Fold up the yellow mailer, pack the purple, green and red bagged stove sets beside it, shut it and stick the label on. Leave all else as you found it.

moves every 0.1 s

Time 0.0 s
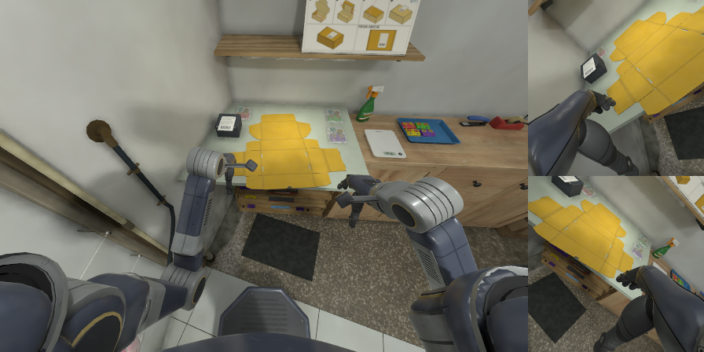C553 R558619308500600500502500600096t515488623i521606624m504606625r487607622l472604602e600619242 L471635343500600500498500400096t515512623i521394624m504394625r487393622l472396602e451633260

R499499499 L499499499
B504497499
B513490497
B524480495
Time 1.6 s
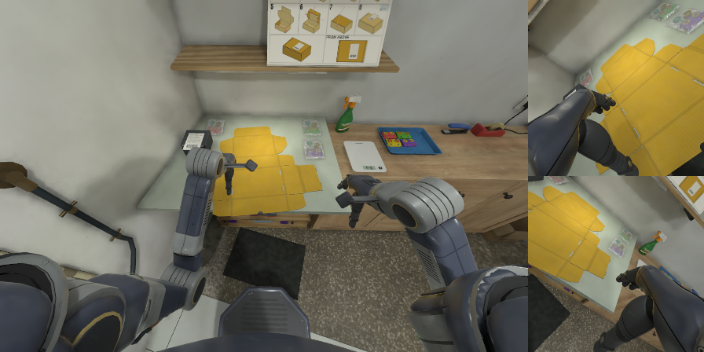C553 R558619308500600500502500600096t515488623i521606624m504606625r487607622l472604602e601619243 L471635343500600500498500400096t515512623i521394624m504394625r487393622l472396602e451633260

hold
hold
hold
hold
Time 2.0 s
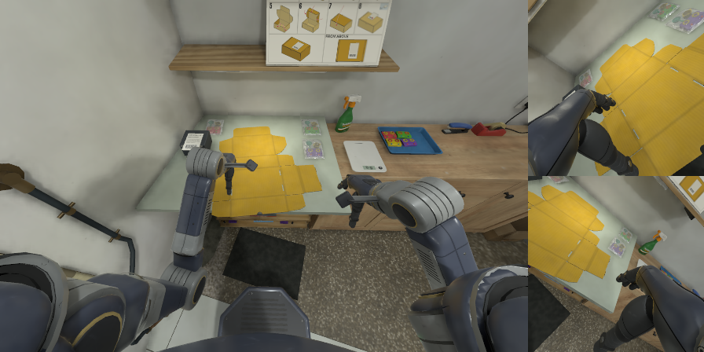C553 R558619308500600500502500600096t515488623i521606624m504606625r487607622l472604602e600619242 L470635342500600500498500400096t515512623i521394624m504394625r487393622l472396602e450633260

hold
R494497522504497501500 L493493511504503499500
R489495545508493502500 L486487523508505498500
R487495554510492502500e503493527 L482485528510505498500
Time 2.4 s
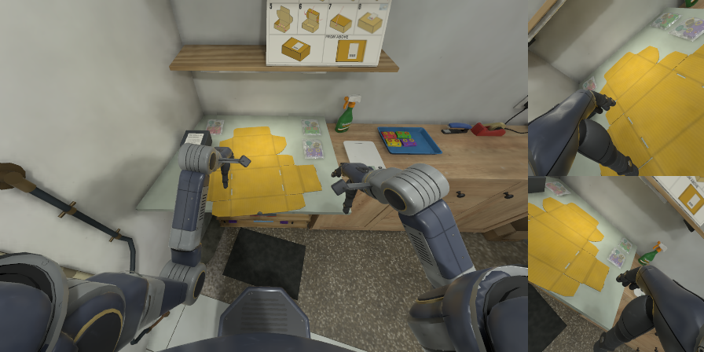C553 R555618321498600507495493600096t515488623i521606624m504606625r487607622l472604602e601618248 L467632349502600507494507400096t515512623i521394624m504394625r487393622l472396602e450633262

R486495554510492502500e502492525 L482485528510506498500
R486494552511492502500e500493524 L483485526510506498500
R486493551511492502500e499494523 L483484525510506498500
R487493552511492503500e497493524 L484485526510506497500
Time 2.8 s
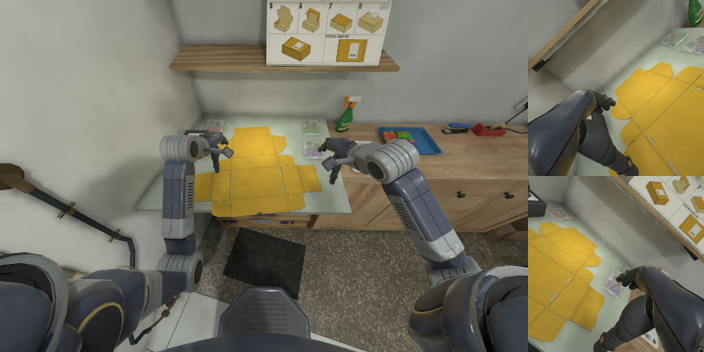C553 R549615344493598520484479596096t515488623i521606624m504606625r487607622l472604602e601614259 L460625362506598521485522404096t515512623i521394624m504394625r487393622l472396602e448631266

R487494553511492503500e496492524 L483485527510506497500
R487495553511492503500e495492524 L483486527510506498500
R487494553511492502500e494490525 L483485526510506498500
R487494553511492502500e493489526 L483485526510505498500
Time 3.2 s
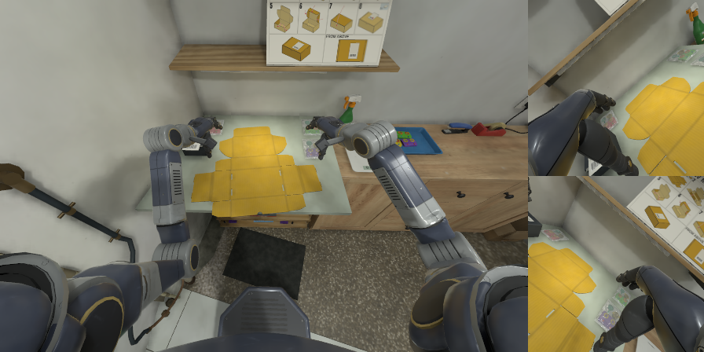C553 R543613368486594533473465590096t515488623i521606624m504606625r487607622l472604602e600610270 L453619374512593534477536410096t515512623i521394624m504394625r487393622l472396602e445628272

R487494553511492503500e492487527 L483485526511505498500
R488494552511493503500e491486528 L484485526511506497500
R488494552511493503500e489483529 L484485526510506497500
R487494553511492503500 L483486526510506498500
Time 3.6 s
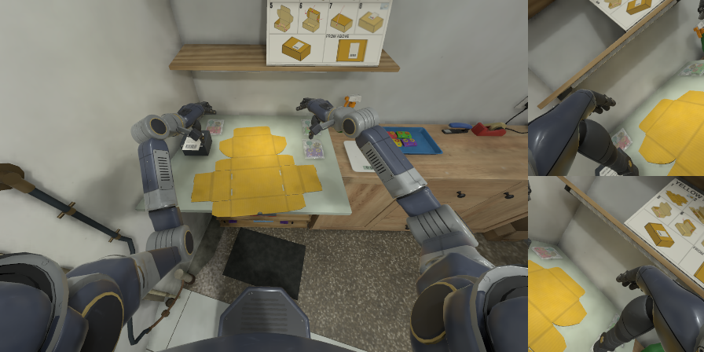C553 R537611392478587544465451580096t515488623i521606624m504606625r487607622l472604602e596603282 L446612387518587546471550418096t515512623i521394624m504394625r487393622l472396602e441624279

R488494550511493502500 L484487525509505498500
R493496531508496501500 L490491515506503499500
hold
hold
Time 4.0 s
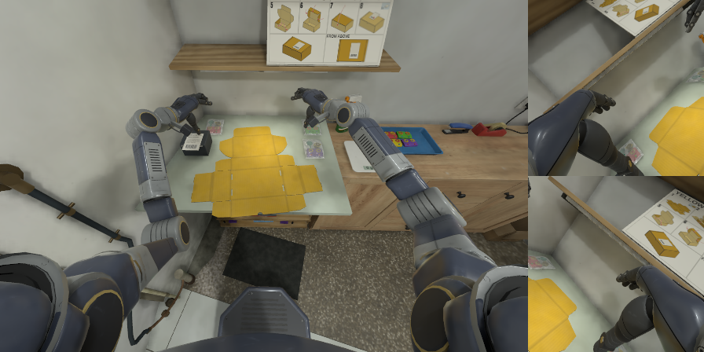C553 R534610403475583549461445574096t515488623i521606624m504606625r487607622l472604602e591598290 L443610392521583552468556423096t515512623i521394624m504394625r487393622l472396602e439621283

hold
hold
hold
R499501500 L499502500
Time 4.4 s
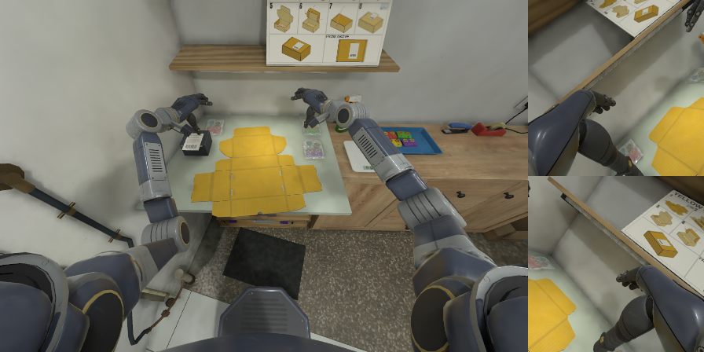C553 R534610403475583550461444573096t515488623i521606624m504606625r487607622l472604602e591598290 L443610393521583552468556423096t515512623i521394624m504394625r487393622l472396602e439621283

R499504499e500503502 L499505499e500505501
R500510498e500509502 L500510498e500511502
R501515498e500516502 L501516498e500517502
R500520499e498520501 L501520499e500520501
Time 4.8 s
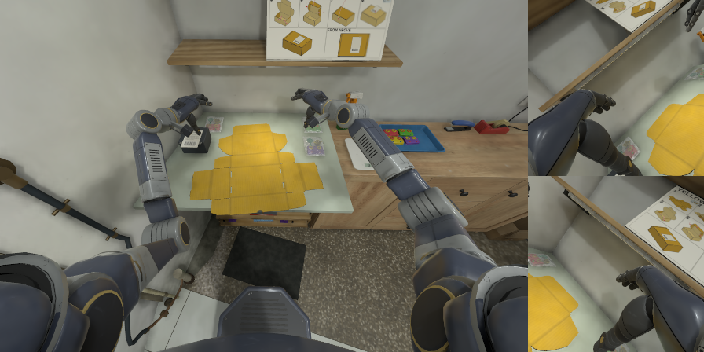C553 R534610403475583550461444573096t515488623i521606624m504606625r487607622l472604602e591596290 L443610393521583552468556423096t515512623i521394624m504394625r487393622l472396602e439620283

R500525499e497523501 L500525499e500521499
R499525499e497522500 L499525499e500520499
R499520498e499519501 L499520499e500519501
R500518498e499519502 L500517499e500519502
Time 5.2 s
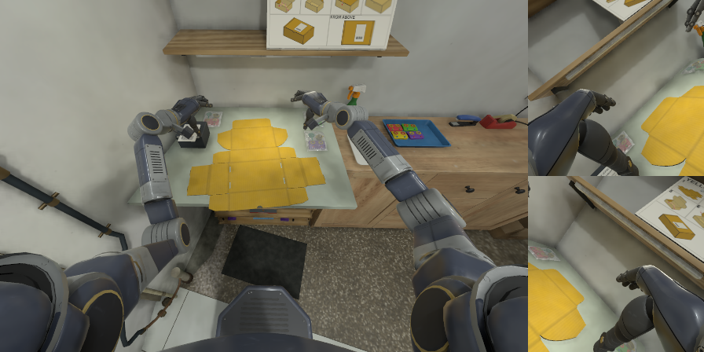C553 R534611403475583550461444573096t515488623i521606624m504606625r487607622l472604602e591597290 L443611393521583552468556423096t515512623i521394624m504394625r487393622l472396602e439620282

R501518499e499520502 L501518498e500520502
R500521499e498521501 L501522499e500521501
R499520499e499520501 L500521499e500520501
R500520498e499520501 L500519499e500519501
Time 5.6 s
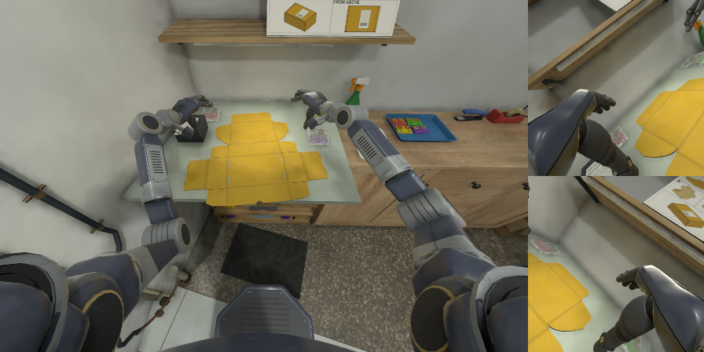C553 R534611403475583550461444573096t515488623i521606624m504606625r487607622l472604602e591597290 L443611393521583552468556423096t515512623i521394624m504394625r487393622l472396602e439620282

R500519498e499519501 L500519499e500519501
R500519498e499519501 L500519499e500519501
R500519499e499519502 L500519498e500519501
R500519499e499519502 L500519499e500519501
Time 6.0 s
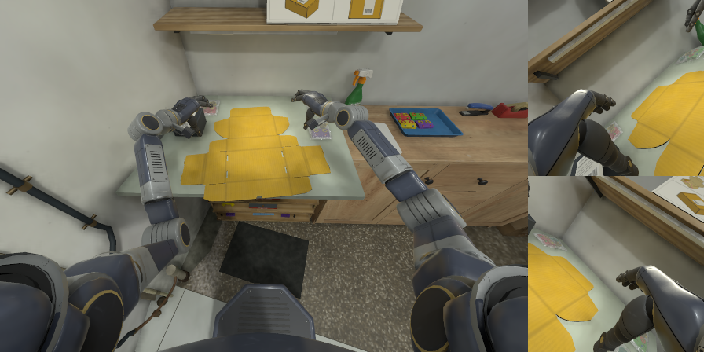C553 R534612403475583550461444573096t515488623i521606624m504606625r487607622l472604602e591597290 L443611393521583552468556423096t515512623i521394624m504394625r487393622l472396602e439620282

R499518499e499519502 L500519499e500519502
R499519499e499520501 L500519499e500520502
R500519498e499521501 L500519499e499520502
R500516498e500519502 L500516499e499519503
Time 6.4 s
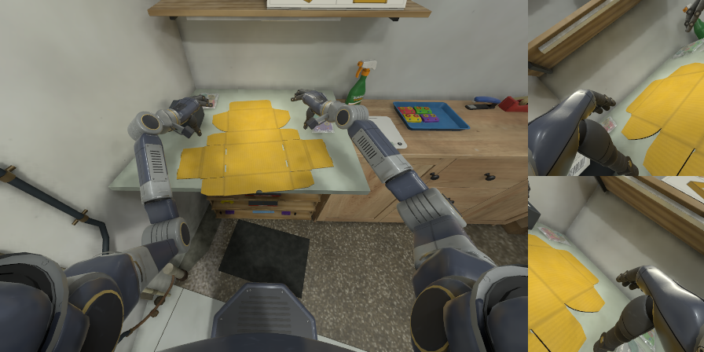C553 R534611403475583550461444573096t515488623i521606624m504606625r487607622l472604602e591597290 L443611393521583552468556423096t515512623i521394624m504394625r487393622l472396602e439620283

R500510499e500514502 L499510499e499514503
R500504499 Le500506503
L500500498
hold
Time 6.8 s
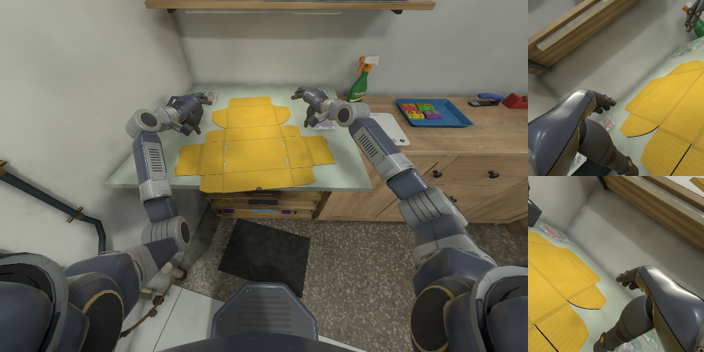C553 R534609403475583550461444573096t515488623i521606624m504606625r487607622l472604602e591597290 L443609393521583552468556423096t515512623i521394624m504394625r487393622l472396602e439621283

L500501499
hold
hold
R499507499500500501500 L500507499
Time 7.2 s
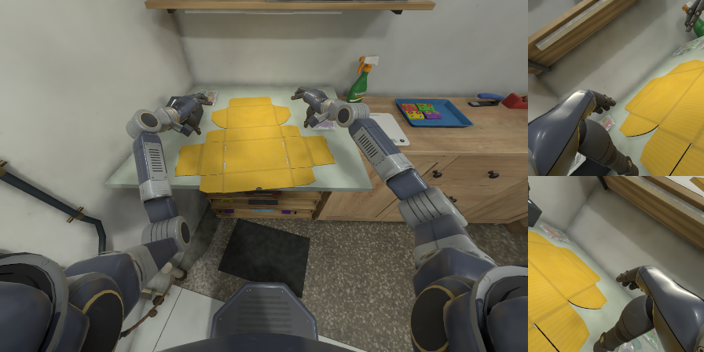C553 R534610403474583550462444573096t515488623i521606624m504606625r487607622l472604602e591598290 L443610393521583552468556424096t515512623i521394624m504394625r487393622l472396602e439621283

R499516499 L501517499500500499500
R499519499 L501519499
R498516499 L501515499
R498510498 L501510499
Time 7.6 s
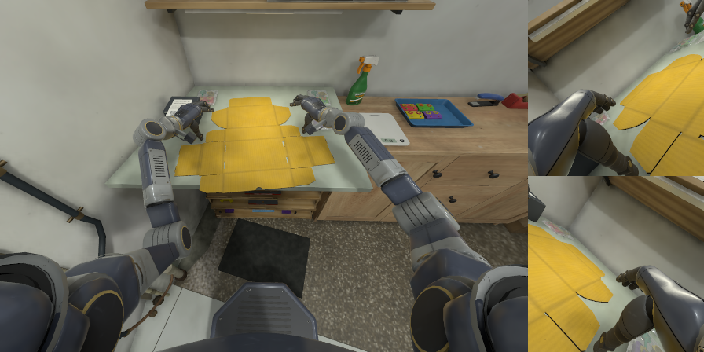C553 R533617403474583550462444573096t515488623i521606624m504606625r487607622l472604602e590601289 L443617393522583552469556423096t515512623i521394624m504394625r487393622l472396602e440623281

R498505497 L502506498
R498502495 L504502496
R496501494 L505501494
R496501495 L504501496
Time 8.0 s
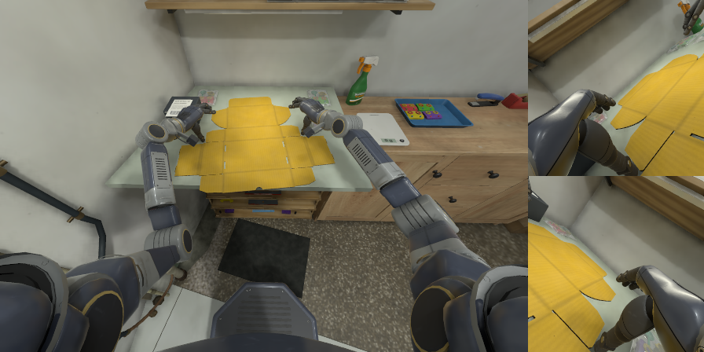C553 R532618402474583550462444573096t514489623i521606624m504606625r487607622l472604602e589602288 L445618392522583552469556423096t514511623i521394624m504394625r487393622l472396602e440624279

hold
Lt502502500
Rt502498500
R500501498 L501501499
R507500493500502500500t503497499 L507501499500502500500t503502500
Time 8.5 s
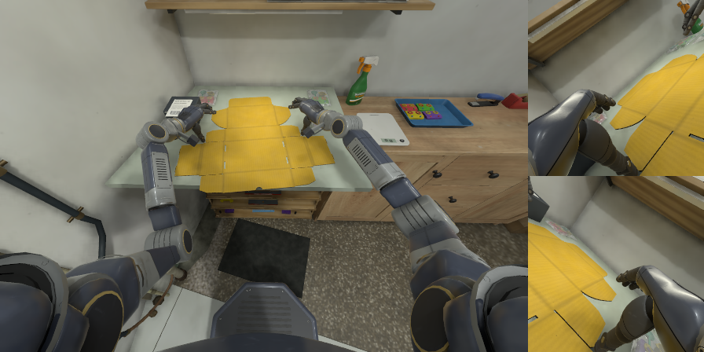C553 R533618401474583550462444574096t514490623i521606624m504606625r487607622l472604602e590602288 L445618392522583552468556423096t514512623i521394624m504394625r487393622l472396602e441624279

R515500486500504500500 L515500498500504500500
R520500482500505501500e511510481 L520500498500505500500
R521500480500505501500 L522500498501506500500t504501500
R521500480500506500500t500497499 L522500498501506499500
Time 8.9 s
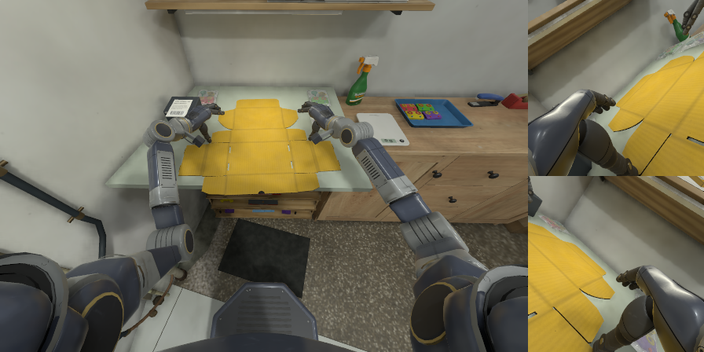C553 R541618394478583551468444576096t516488623i521606624m504606625r487607622l472604602e594607280 L453618391526583550462556426096t514514622i521394624m504394625r487393622l472396602e441624280

R520500481500506500500 L520501498500505499500t504500500
R513500487t500497499 L514501499500503500500
R505500495500501500500
Lt503499501
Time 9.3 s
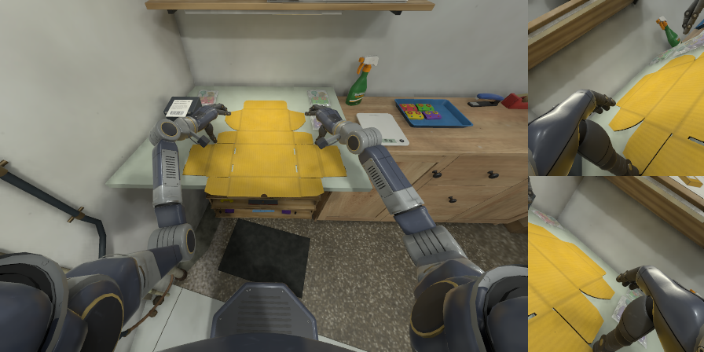C553 R546618390480583552471444578096t516487623i521606624m504606625r487607622l472604602e595611274 L458618391527583548459555428096t515514622i521394624m504394625r487393622l472396602e442623280

Rt500498499
hold
hold
Rt501499499
Rt502500500 Lt502499501
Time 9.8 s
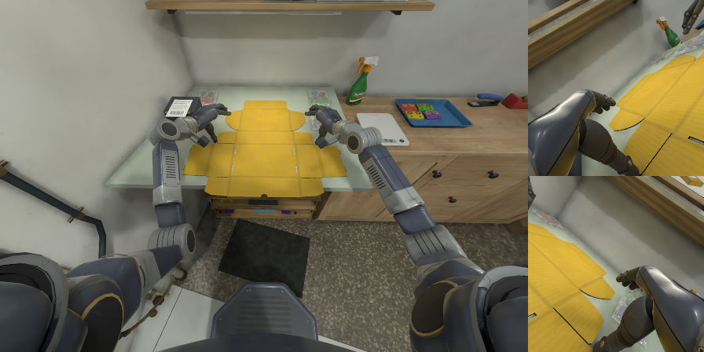C553 R546618390480583552471444578096t515487622i521606624m504606625r487607622l472604602e595611274 L458618391527583548459555428096t516513623i521394624m504394625r487393622l472396602e442623280

R500499499t503501500 L500500499
R497493494497494497500t501503501 L496496501499503501500
R493487487493487494500 L490491505498506504500t502498501
R488488475489480492500t502502501 L491493504497512508500t500499500
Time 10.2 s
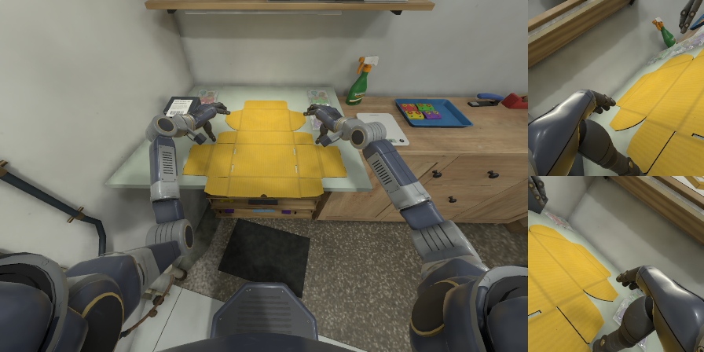C553 R545616387479586546462450577096t517489623i521606624m504606625r487607622l472604602e598606276 L456617392527585545454553429096t517512623i521394624m504394625r487393622l472396602e440621284

R483495462486475490500t501499501 L497500500495517512500t498500500
R480499455485473488500t498498500 L502504497494519513500
R479501456484473488500e506475515 L502505497494520514500
R470503471486477489500e494474527 L503506497494520514500
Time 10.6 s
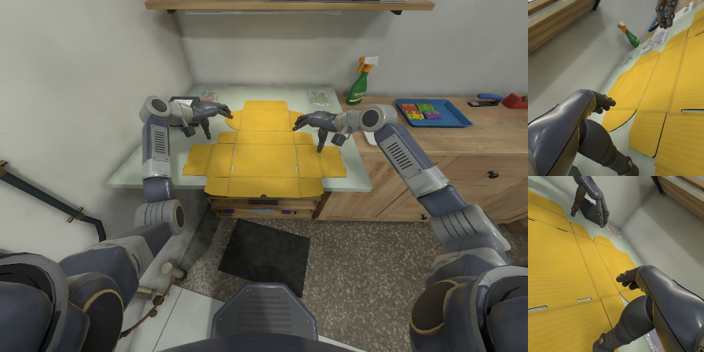C553 R537616369483597518428475564096t516488623i521606624m504606625r487607622l472604602e604595281 L456618391520593531427536442096t516512623i521394624m504394625r487393622l472396602e435611293

R458505490488483489500e478474539 L502506498494520513500
R448506505490487489500e463474546 L501507498494519513500
R445506513493490489500e453474546 L500509497495517512500
R462503510496494492500 L500507497497511507500
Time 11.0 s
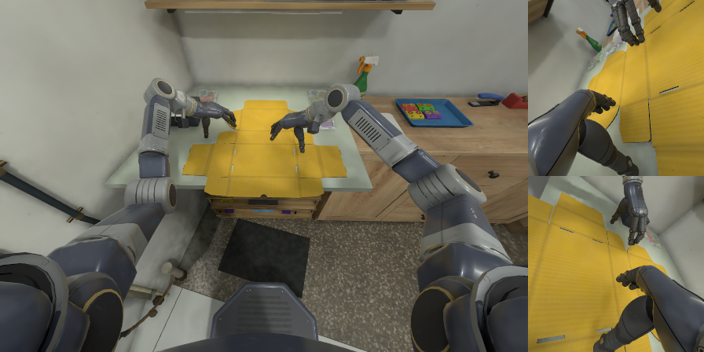C553 R517619368497600501413497549096t515488623i521606624m504606625r487607622l472604602e590584298 L456622390509598518408515463096t515512623i521394624m504394625r487393622l472396602e433599301

R485500503 L500501497499504503500
L501498498
L502498498500500500500
hold
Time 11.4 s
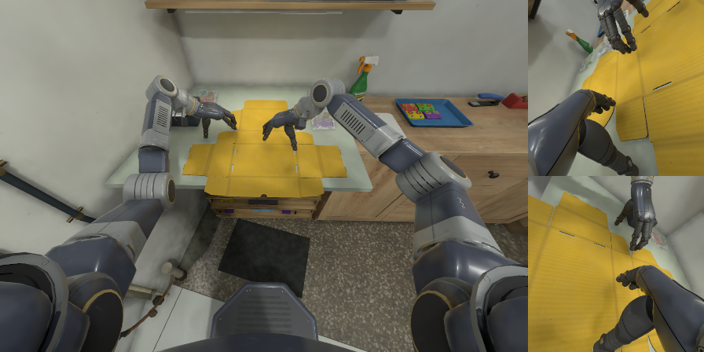C553 R513619369500600500412500548096t515488623i521606624m504606625r487607622l472604602e586582301 L456623389507598517407512467096t515512623i521394624m504394625r487393622l472396602e433597303

hold
L499500499
hold
hold
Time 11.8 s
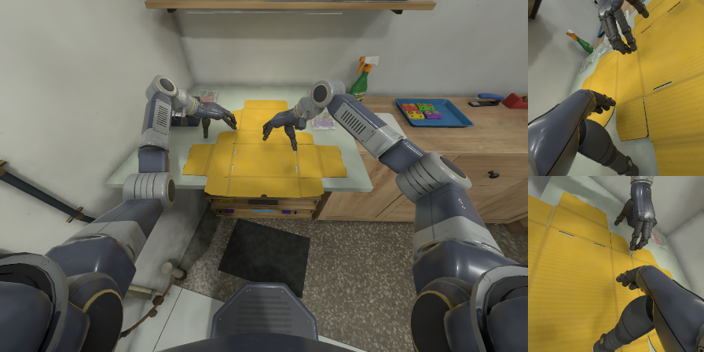C553 R514619369500600500412500548096t515488623i521606624m504606625r487607622l472604602e586582301 L456623389507598517407512467096t515512623i521394624m504394625r487393622l472396602e433597303

hold
hold
Li499500500m500513500r500505501
Li497500500m500539491r500528499l501515506
Li495500500m501556468r501560477l505546502
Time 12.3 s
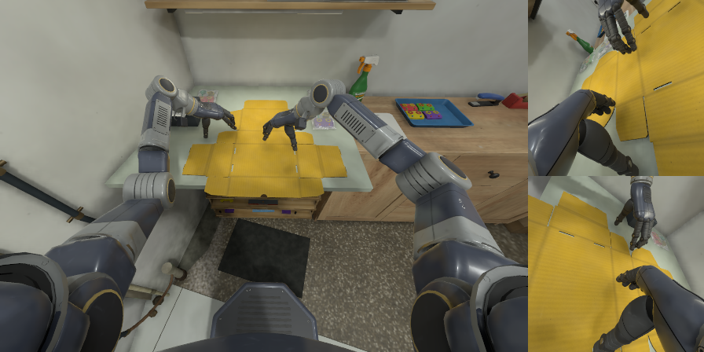C553 R514619369500600500412500548096t515488623i521606624m504606625r487607622l472604602e586582301 L456623389507598517407512467094t515512623i520394624m504412624r487404623l472400604e433597303

Lm502544454r502557452l507562477
Li497500500m502521461r505531449l506545454
Lm501505481l504516459
Lr500500490l501501482
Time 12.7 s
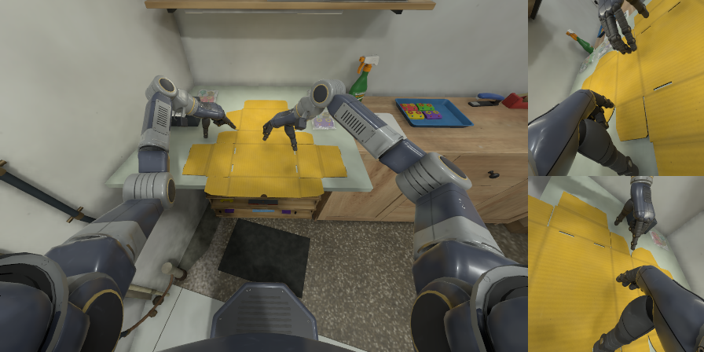C553 R514619369500600500412500548096t515488623i521606624m504606625r487607622l472604602e586582301 L456623389507598517407512467071t515512623i515395624m506456576r490460569l478462566e433597303

hold
Lm500500499r500500499l501500498
Ri499500500m500487500r500495501
Ri497500500m500461491r500472499l501485506
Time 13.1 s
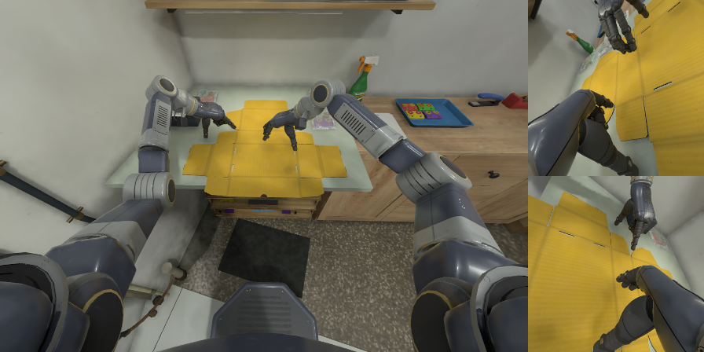C553 R514619369500600500412500548096t515488623i520606624m504597625r488603622l472604603e586582301 L456623389507598517407512467071t515512623i515395624m506457574r490460567l479462561e433597303

Ri495500500m501444468r501440477l505454502 Ll500500499
Ri495500500m502455454r502443452l507438477
Rm502479461r505469449l506455454 Ll500499499
Rm501495481r502494470l504484459
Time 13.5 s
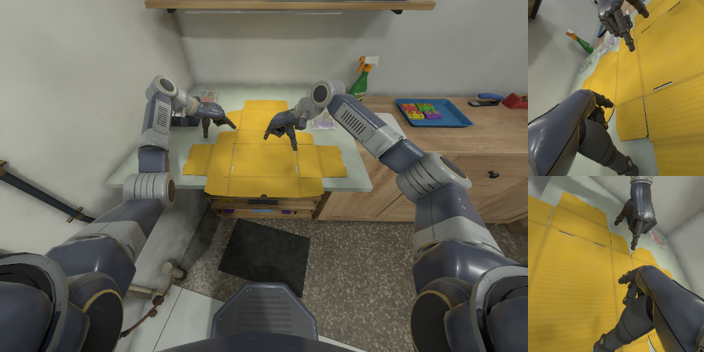C553 R514619369500600500412500548072t515488623i515605624m506544577r490540572l478537572e586582301 L456623389507598517407512467071t515512623i515395624m506457574r490460566l479461560e433597303

Rr500500490l501499482
Rm500500498r500500497
Rt500502501i500498501m500500499l500501497 Li500503501
R500507499t500514502i500485502l500501497 L501504498t500492501i500513501
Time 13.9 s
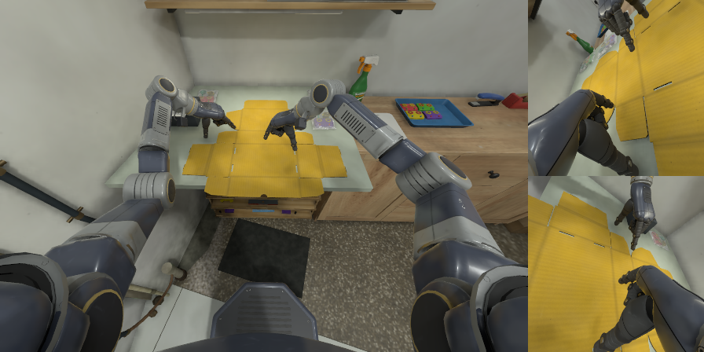C553 R514619369500600500412500548070t515489623i515604624m506543574r490540566l478539561e586582301 L456623389507598517407512467070t515511623i515397625m506457574r490460566l479461560e433597303

R500519499t500516500i500483499 L502510498t500489501i500516499
R500520499t500512500i500487496 L502510499t500487500i500513495
R501510499i500490486 L501507499t500487497i500511487
Ri500496492 Lt500485492i500504492
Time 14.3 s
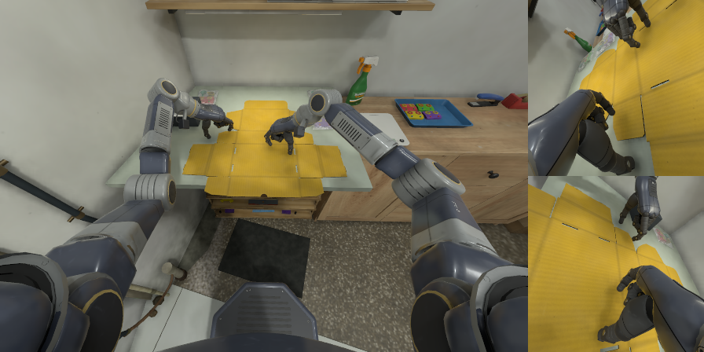C553 R514625370500600500412500548044t515504625i515582616m506543574r490540566l478539560e586586301 L456625390506598517407511466046t514498622i515418616m506457574r490460566l479461560e433598303

Rt500500497i500497492 Lt501486486i500503492
Rt500505493i500498496 Lt501495495i500502496
Rt499505493 Lt500496494i500501498
Rt500504493 Li500500499
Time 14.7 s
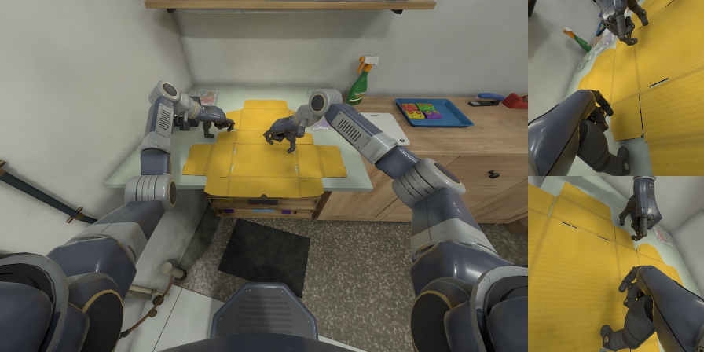C553 R514625369500600500412500548038t515509618i515580611m506543574r490540566l478539560e586585300 L457626389507598517407512467035t515488612i515419611m506457574r490460566l479461560e433598302

Rt500504492
Rt500504492
Rt500505501i500496499m500500499r500500499l501500499
Rt500500499i500501500m500501500r500501500
Rt500500498i500501500m500500501
